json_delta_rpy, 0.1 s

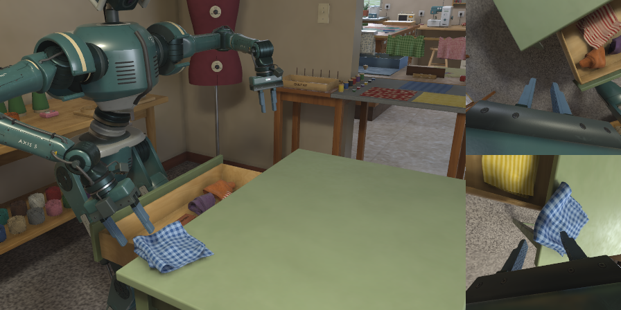R 432 -365 840, 42 22 -88, 78 40 48, 66. L 353 397 949, 13 0 -99, -64 -76 -9, 31. Base. Camera 1108 -981 1362, -52 78 -35, 84 55 -2

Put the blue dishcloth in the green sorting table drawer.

{"right": {"position": {"x": 1.3, "y": 0.8, "z": -1.7}, "rotation": {"roll": 1.4, "pitch": -2.9, "yaw": 0.2}}}
